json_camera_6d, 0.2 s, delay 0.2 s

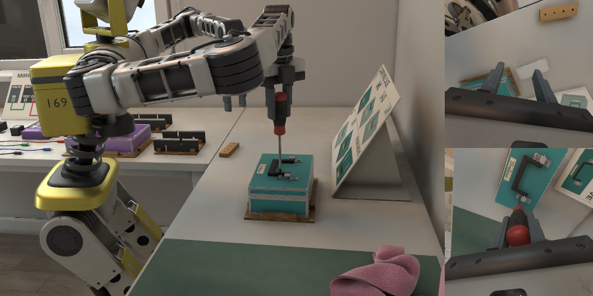R 131 -82 1082, 6 93 36, 91 -20 36, 29. L 38 -125 1356, 6 94 35, 68 -29 67, 52. Base. Camera 552, -6 -94 -34
{"right": {"position": [0.131, -0.082, 1.082], "rotation": [-0.407, -0.307, 0.860, 0.912, -0.195, 0.362], "gripper": 0.029}, "left": {"position": [0.038, -0.125, 1.356], "rotation": [-0.729, -0.194, 0.656, 0.682, -0.295, 0.670], "gripper": 0.052}, "base": [0.000, 0.000, 0.000]}

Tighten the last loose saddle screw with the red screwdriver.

{"right": {"position": [0.131, -0.083, 1.082], "rotation": [-0.980, -0.023, 0.200, 0.195, -0.344, 0.918], "gripper": 0.000}, "left": {"position": [0.038, -0.125, 1.356], "rotation": [-0.729, -0.194, 0.657, 0.682, -0.295, 0.670], "gripper": 0.052}, "base": [0.000, 0.000, 0.000]}
